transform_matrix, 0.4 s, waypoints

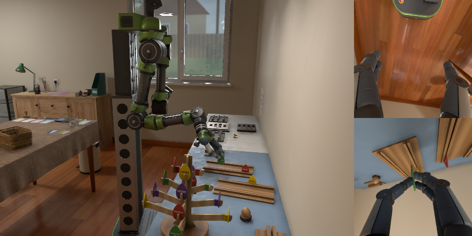R 417 -399 911, 59 -30 -75, 49 87 4, 0, tips 0 -6 144, 12 8 147, -12 7 147. L 16 422 887, 0 0 -100, -100 0 0, 126, tips 0 75 145, 12 -74 147, -12 -74 147. Base. Camera 273 -1616 1404, -5 97 -24, 100 5 0
right matrix: -0.640 0.488 0.593 0.417 0.388 0.872 -0.300 -0.399 -0.664 0.038 -0.747 0.911; gripper: 0.000; thumb: 0.000 -0.006 0.144; index: 0.012 0.008 0.147; middle: -0.012 0.007 0.147
left matrix: 0.000 -1.000 -0.001 0.016 -1.000 0.000 -0.001 0.422 0.001 0.001 -1.000 0.887; gripper: 0.126; thumb: 0.000 0.075 0.145; index: 0.012 -0.074 0.147; middle: -0.012 -0.074 0.147
base: 0.000 0.000 0.000

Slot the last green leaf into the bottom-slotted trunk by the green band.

right matrix: -0.381 0.861 0.337 0.383 0.648 0.508 -0.567 -0.561 -0.660 0.002 -0.751 0.961; thumb: 0.000 0.025 0.123; index: 0.012 -0.019 0.131; middle: -0.012 -0.019 0.131
left matrix: 0.000 -1.000 -0.001 0.017 -1.000 0.000 0.000 0.422 0.000 0.001 -1.000 0.887
